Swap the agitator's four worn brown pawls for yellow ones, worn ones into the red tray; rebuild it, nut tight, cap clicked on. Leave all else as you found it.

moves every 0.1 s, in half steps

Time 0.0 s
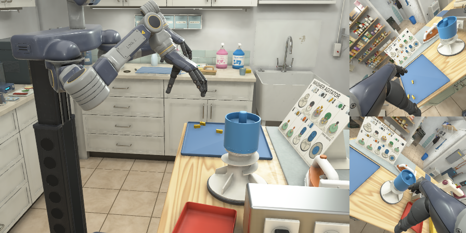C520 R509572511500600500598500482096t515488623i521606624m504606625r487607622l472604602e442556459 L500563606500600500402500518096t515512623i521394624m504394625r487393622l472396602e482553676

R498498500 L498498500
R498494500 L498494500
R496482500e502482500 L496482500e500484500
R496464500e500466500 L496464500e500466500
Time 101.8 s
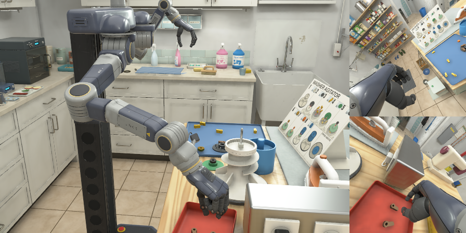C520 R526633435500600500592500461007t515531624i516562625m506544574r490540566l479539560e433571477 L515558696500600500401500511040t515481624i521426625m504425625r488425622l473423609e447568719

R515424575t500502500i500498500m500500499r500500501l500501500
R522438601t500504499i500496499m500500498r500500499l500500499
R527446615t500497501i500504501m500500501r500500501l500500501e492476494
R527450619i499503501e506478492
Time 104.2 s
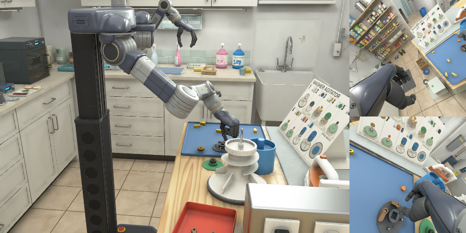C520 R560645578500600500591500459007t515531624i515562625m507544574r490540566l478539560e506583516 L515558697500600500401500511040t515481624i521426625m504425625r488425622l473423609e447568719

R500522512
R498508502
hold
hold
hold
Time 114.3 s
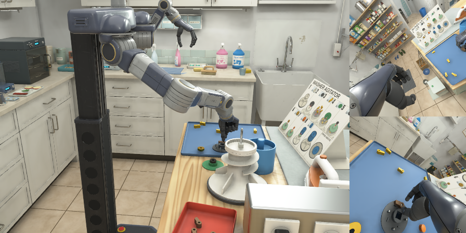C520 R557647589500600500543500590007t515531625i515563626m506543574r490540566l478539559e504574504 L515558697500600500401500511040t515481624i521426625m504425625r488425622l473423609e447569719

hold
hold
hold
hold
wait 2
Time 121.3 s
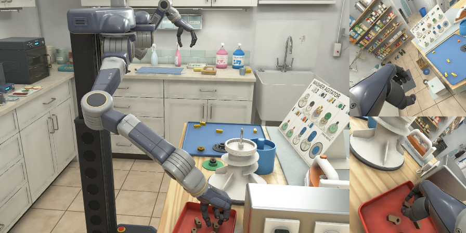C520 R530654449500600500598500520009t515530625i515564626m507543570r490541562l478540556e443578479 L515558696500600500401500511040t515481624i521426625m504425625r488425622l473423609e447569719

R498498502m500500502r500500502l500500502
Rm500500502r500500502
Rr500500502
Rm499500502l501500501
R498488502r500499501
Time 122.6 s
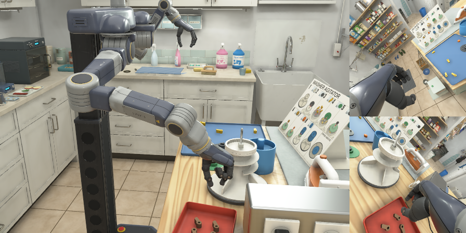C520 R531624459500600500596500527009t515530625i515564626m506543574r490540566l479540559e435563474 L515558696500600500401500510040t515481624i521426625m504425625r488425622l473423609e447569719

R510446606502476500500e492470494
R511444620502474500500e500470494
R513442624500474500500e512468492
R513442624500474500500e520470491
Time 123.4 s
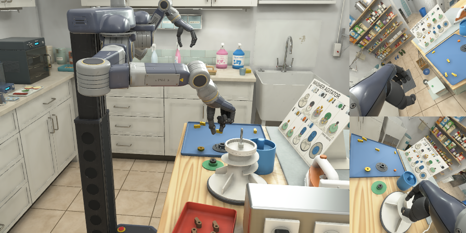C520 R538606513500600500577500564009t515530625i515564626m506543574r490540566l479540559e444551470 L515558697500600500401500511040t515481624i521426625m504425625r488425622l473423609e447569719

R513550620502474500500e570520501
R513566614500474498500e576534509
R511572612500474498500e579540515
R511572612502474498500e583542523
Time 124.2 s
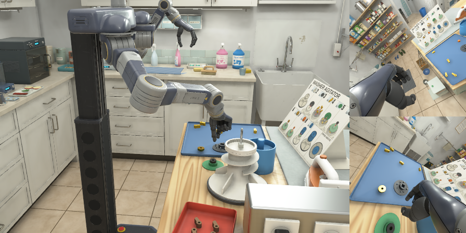C520 R543635561499600500548500588009t515530625i515564626m506543574r490540566l479540559e480566480 L515558697500600500401500511040t515481624i521426625m504425625r488425622l473423609e447569719

R502530548500488498500e537520526
R499516526
hold
R498500500502500500500
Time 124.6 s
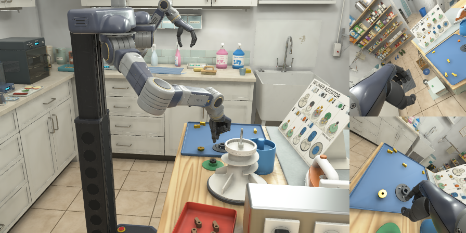C520 R544638566500600500545500590009t515530625i515564626m506543574r490540566l479540559e486569484 L515558697500600500401500511040t515481624i521426625m504425625r488425622l473423609e447569719

hold
hold
B500503501
R498498498 B501512504
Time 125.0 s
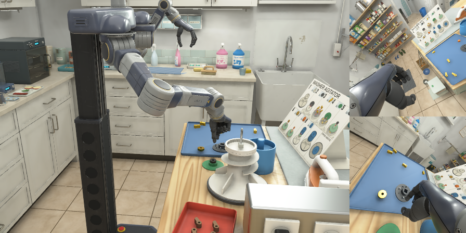C520 R544639567500600501544500590009t515530625i515564626m506543574r490540566l479540559e486569485 L515558697500600500401500510040t515481624i521426625m504425625r488425622l473423609e447569720

B502524508
B502536512
B502545516
B503551518
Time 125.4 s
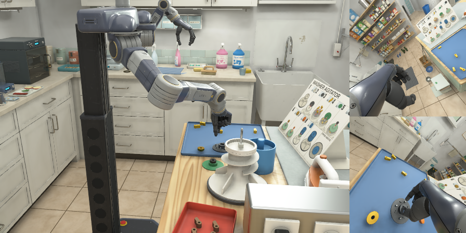C520 R548639588500600501541500591009t515530625i515564626m506543574r490540566l479540559e492569501 L514558718500600500400500506040t515481624i521426625m504425625r488425622l473423609e445569734

B503555519
B503555518
B502552517
B502545516
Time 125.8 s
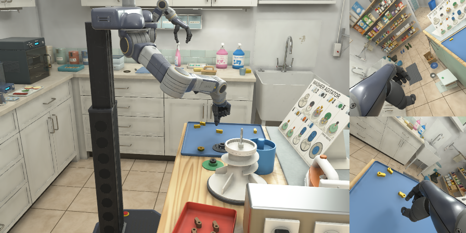C520 R552638619500600500535500594009t515530625i515564626m506543574r490540566l479540559e500569528 L510559746500600500400500501040t515481624i521426625m504425625r488425622l473423609e441569759

B502537513
B502526509
B501514505
hold
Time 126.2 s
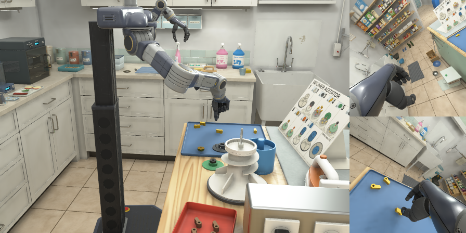C520 R553638631500600500533500594009t515530625i515564626m506543574r490540566l479540559e504569542 L508559758500600500400500498040t515481624i521426625m504425625r488425622l473423609e438568771

hold
hold
hold
hold
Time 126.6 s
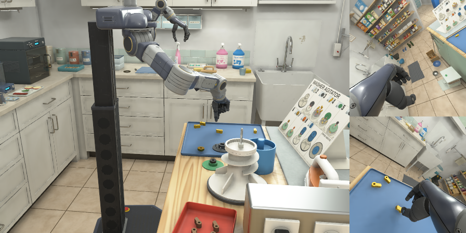C520 R553638630500600500533500594009t515530625i515564626m506543574r490540566l479540559e504569542 L508558756500600500400500498040t515481624i521426625m504425625r488425622l473423609e438569771

hold
hold
hold
hold
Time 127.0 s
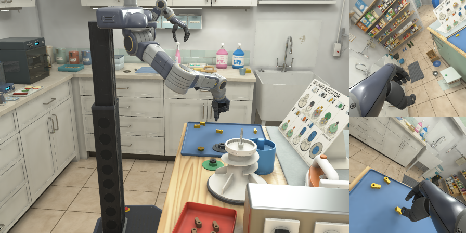C520 R553638630500600500533500594009t515530625i515564626m506543574r490540566l479540559e504569542 L508558757500600500400500498040t515481624i521426625m504425625r488425622l473423609e438569771

hold
R498482500
R498468500
R498482500
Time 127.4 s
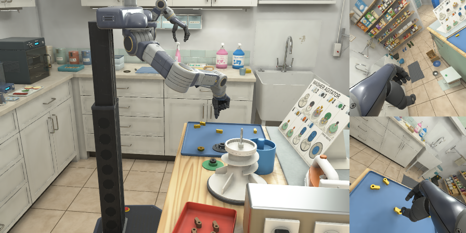C520 R553634630500600500533500594009t515530625i515564626m506543574r490540566l479540559e505568542 L508558757500600500400500498040t515481624i521426625m504425625r488425622l473423609e438569771

R498508498
R498542496
R500564496e497530512
R500558498
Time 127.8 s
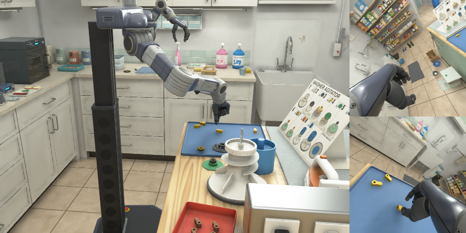C520 R553644630500600500533500594009t515530625i515564626m506543574r490540566l479540559e504572543 L508558757500600500400500498040t515481624i521426625m504425625r488425622l473423609e438569771

R498538498
R496518500
hold
hold
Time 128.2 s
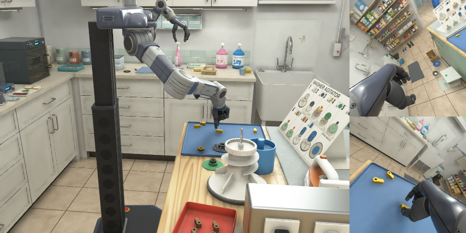C520 R553648630500600500533500594009t515530625i515564626m506543574r490540566l479540559e504575544 L508558757500600500400500498040t515481624i521426625m504425625r488425622l473423609e438569771

hold
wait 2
R502510496500502500500
R506522495500504498500t500505500i501494500
R502528494t500506500i501493500
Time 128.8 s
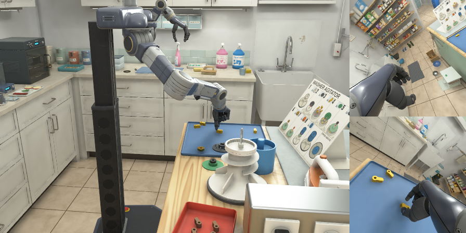C520 R554651630500600500535500594008t515530625i515563626m506543574r490540566l479540559e503576545 L508558757500600500400500498040t515481624i521426625m504425625r488425622l473423609e438569771

R498526496t500506500i501493500
R498514498t500506500i501493500
Rt500502499i500497499
Rt500505498i501493497r500500499
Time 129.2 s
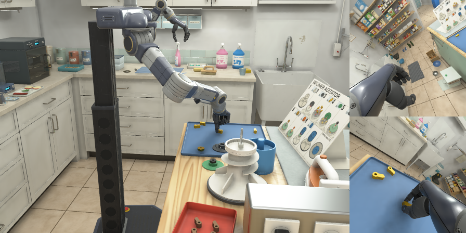C520 R554654629500600500535500594000t515535625i516558627m506543574r490540566l479540559e502578546 L508558757500600500400500498040t515481624i521426625m504425625r488425622l473423609e438569771

Rt501509497i502489496m501500497r500500497l500500498
Rt501513496i502488496
Rm500500497r500500497l501500497
Ri501488496m500500497r500500497
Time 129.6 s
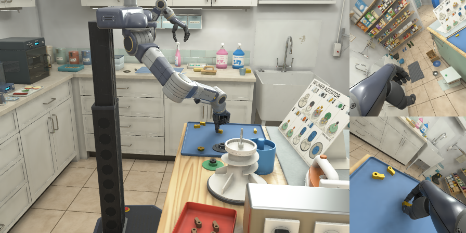C520 R554654629500600500535500594000t515536624i516556626m507543571r490540563l479540557e502578546 L508558757500600500400500498040t515481624i521426625m504425625r488425622l473423609e438569771

Rm500500497l501501498
R498496500t502512496i502488495m500500497r500500497l500500498
R498482500
R498466496m500500497r500501497l500500498
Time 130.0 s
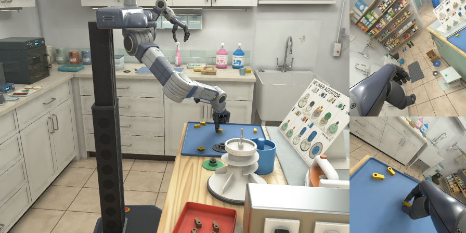C520 R554653629501600500535500594000t515536624i516556626m506543568r490540560l479540554e503577545 L508558757500600500400500498040t515481624i521426625m504425625r488425622l473423609e438569771

R500462480500502500500e497474482
R501466460
R504480428500504500500i502488496m500500497r500501498l500501498
R504492402500508502500
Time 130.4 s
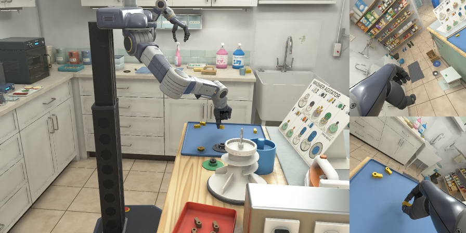C520 R555646621501600500537500593000t515536624i516556625m507544565r490541558l479540553e498573539 L508558757500600500400500498040t515481624i521426625m504425625r488425622l473423609e438569771

R505498386500508502500e439494465
R507498384500508500500m500501499r500501499l500501499e440496471
R506498398500508500500e451500480
R502500422500506500500e465500487
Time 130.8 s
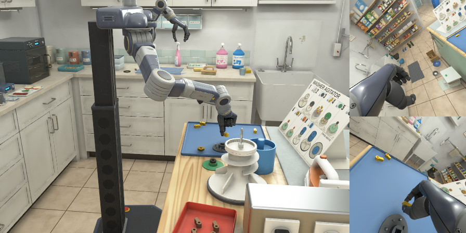C520 R556645596500600500543499590000t515536624i516557626m507544563r490542556l478542551e485573533 L508558756500600500400500498040t515481624i521426625m504425625r488425622l473423609e438569771

R502504448e481500492
R500508472
R499504488
R498500498
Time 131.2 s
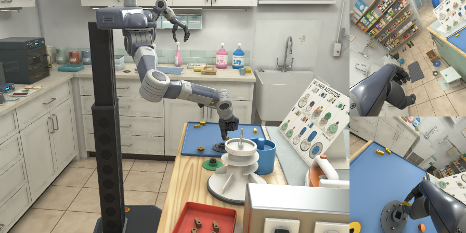C520 R557647589500600500544499590000t515536624i516557626m507545563r490542556l478542551e482573532 L508558757500600500400500498040t515481624i521426625m504425625r488425622l473423609e438569771

R498500500500502500500
hold
hold
hold
hold
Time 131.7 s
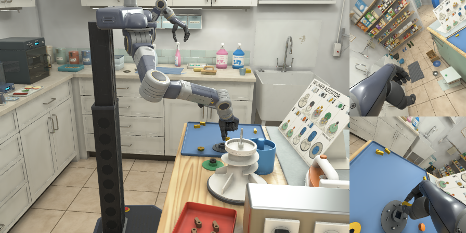C520 R557647589500600500544499590000t515536624i516557626m507545563r490542556l478542551e481573532 L508558757500600500400500498040t515481624i521426625m504425625r488425622l473423609e438569771

R485498509
R473500516
R475502514
R483504509
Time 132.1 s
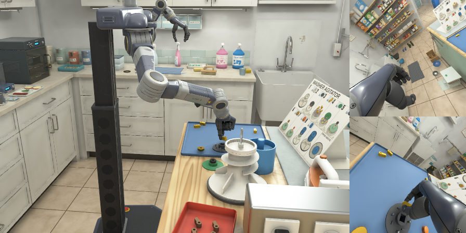C520 R553647591501600500544499590000t515536624i516557626m507545563r490542556l478542551e479573531 L508558757500600500400500498040t515481624i521426625m504425625r488425622l473423609e438569771

R490510503
R496514500
R500514500
R498510500
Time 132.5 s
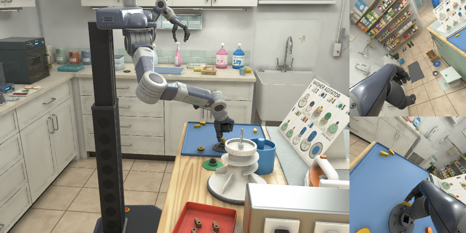C520 R552650592500600500544500590000t515536624i516557626m507545563r490542556l478542551e479575532 L508558757500600500400500498040t515481624i521426625m504425625r488425622l473423609e438569771

hold
R498502500
hold
hold
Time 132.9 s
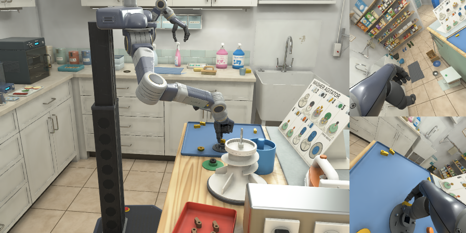C520 R552651592500600500544500590000t515536624i516557626m507545563r490542556l478542551e479576532 L508558757500600500400500498040t515481624i521426625m504425625r488425622l473423609e438569771

hold
R498506500t501506498i501494498
R498512500t499500500i500499500
Rt500499500i500502500
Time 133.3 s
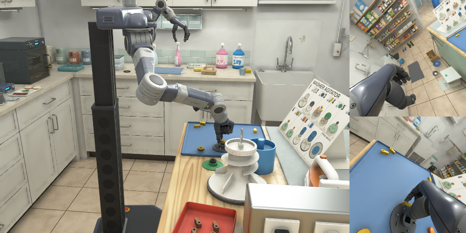C520 R552652592500600500544500590001t515535624i516557626m507545563r490542556l478542551e479577533 L508558757500600500400500498040t515481624i521426625m504425625r488425622l473423609e438569771

Rt500497500i500503500
Rt500496500i499504500
hold
Rt500499500i499503500m500499503r500498502l500499501
